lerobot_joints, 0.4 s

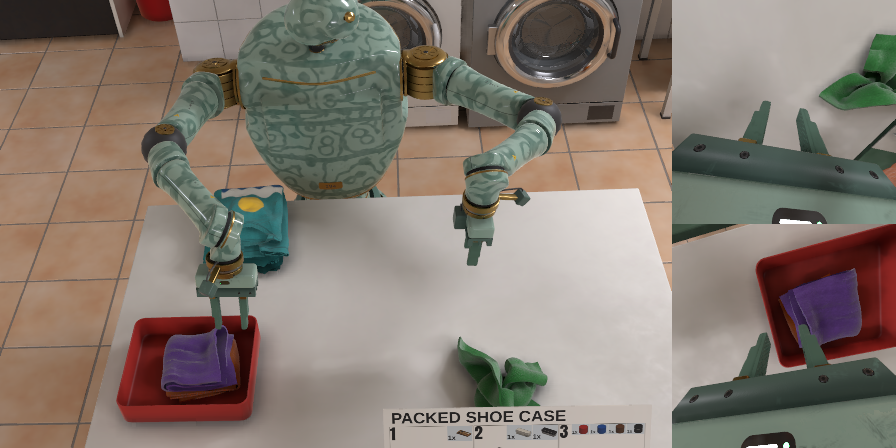R joints 117 17 -103 55 -114 95 9, 712 -170 154, 26 -4 -97, -2 -100 4, 40. L joints 108 50 -78 86 141 -128 -6, 571 304 174, 0 -9 -100, 100 2 0, 37. Torso joints 208. Base. Camera 1760 149 1455, -71 -6 -71, -2 100 -8
{"right_j1.pos": 117.5, "right_j2.pos": 17.2, "right_j3.pos": -103.1, "right_j4.pos": 54.7, "right_j5.pos": -114.1, "right_j6.pos": 95.1, "right_j7.pos": 9.1, "right_grip.pos": 36, "left_j1.pos": 107.9, "left_j2.pos": 50.5, "left_j3.pos": -77.6, "left_j4.pos": 86.1, "left_j5.pos": 141.1, "left_j6.pos": -127.7, "left_j7.pos": -6.4, "left_grip.pos": 33, "t1.pos": 208.0, "forward.pos": 0.0, "left.pos": 0.0, "turn_left.pos": 0.0}

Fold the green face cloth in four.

{"right_j1.pos": 117.5, "right_j2.pos": 17.3, "right_j3.pos": -103.1, "right_j4.pos": 54.7, "right_j5.pos": -114.1, "right_j6.pos": 95.1, "right_j7.pos": 9.1, "right_grip.pos": 36, "left_j1.pos": 107.9, "left_j2.pos": 50.4, "left_j3.pos": -77.6, "left_j4.pos": 86.1, "left_j5.pos": 141.1, "left_j6.pos": -127.6, "left_j7.pos": -6.3, "left_grip.pos": 33, "t1.pos": 208.0, "forward.pos": 3.4, "left.pos": 100.3, "turn_left.pos": -0.3}
